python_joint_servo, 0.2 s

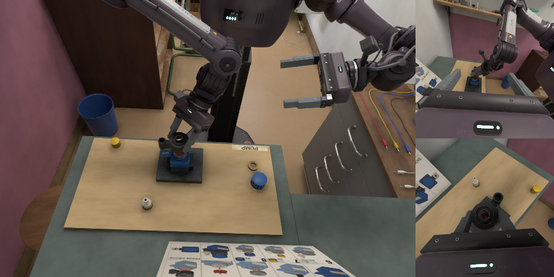R joints 111 16 -122 114 -84 -18 46, 480 -153 157, 46 -37 -81, -63 -78 0, 57. L joints 47 60 -25 113 -62 40 -112, 447 99 393, -1 -96 -29, -99 -2 10, 110. Torso joints 803. Base. Camera 910 -61 783, -59 -1 -81, -10 99 6
right.servo_j([1.936, 0.284, -2.130, 1.995, -1.465, -0.313, 0.802])
right.gripper.move(0.057)
left.servo_j([0.818, 1.052, -0.432, 1.977, -1.086, 0.706, -1.947])
left.gripper.move(0.110)
torso.move(0.803)
base.move(0.000, 0.000, 0.000)

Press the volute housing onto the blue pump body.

right.servo_j([1.942, 0.213, -2.166, 1.939, -1.455, -0.245, 0.888])
right.gripper.move(0.047)
left.servo_j([0.822, 1.048, -0.433, 1.977, -1.088, 0.702, -1.944])
